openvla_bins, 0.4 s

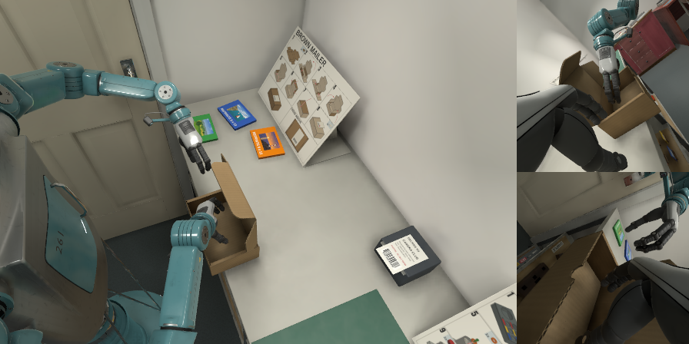R -106 149 968, 42 44 79, -24 -79 57, 83, tips 15 -2 124, 21 95 126, 4 96 125. L -183 -25 1042, 18 77 61, -57 -42 71, 61, tips 16 -9 125, 21 -85 126, 4 -85 125. Base. Camera 1781, 2 -61 -79

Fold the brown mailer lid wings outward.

131 148 168 128 128 128 222 128 128 128 128 128 128 128 128 128 185 108 146 86 147 101 162 128 128 128 128 128 128 128 128 128 128 128 128
